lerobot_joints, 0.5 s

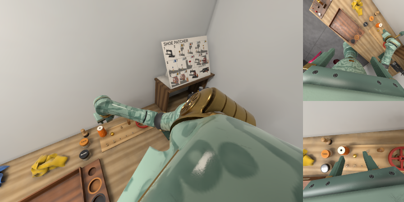R joints 29 26 -23 102 55 -116 83, 524 -277 940, 42 -13 -90, -34 -94 -2, 56. L joints 139 12 -100 77 -91 125 -160, 410 38 1367, 0 0 -100, 0 -100 0, 110. Torso joints 406. Base. Head -60 42. Camera 86 -73 1450, 37 -64 -67, -87 -50 0
{"right_j1.pos": 28.6, "right_j2.pos": 25.7, "right_j3.pos": -23.4, "right_j4.pos": 102.4, "right_j5.pos": 55.1, "right_j6.pos": -115.8, "right_j7.pos": 83.2, "right_grip.pos": 51, "left_j1.pos": 139.4, "left_j2.pos": 12.3, "left_j3.pos": -100.5, "left_j4.pos": 76.6, "left_j5.pos": -91.1, "left_j6.pos": 125.3, "left_j7.pos": -159.8, "left_grip.pos": 100, "t1.pos": 405.7, "forward.pos": 0.0, "left.pos": 0.0, "turn_left.pos": 0.0, "pan.pos": -60.0, "tilt.pos": 41.9}

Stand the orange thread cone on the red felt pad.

{"right_j1.pos": 38.1, "right_j2.pos": 16.5, "right_j3.pos": -30.9, "right_j4.pos": 79.2, "right_j5.pos": 43.5, "right_j6.pos": -101.7, "right_j7.pos": 80.4, "right_grip.pos": 51, "left_j1.pos": 139.5, "left_j2.pos": 12.3, "left_j3.pos": -100.4, "left_j4.pos": 76.7, "left_j5.pos": -91.0, "left_j6.pos": 125.3, "left_j7.pos": -159.7, "left_grip.pos": 100, "t1.pos": 405.7, "forward.pos": 0.0, "left.pos": 0.1, "turn_left.pos": 0.0, "pan.pos": -60.0, "tilt.pos": 41.9}
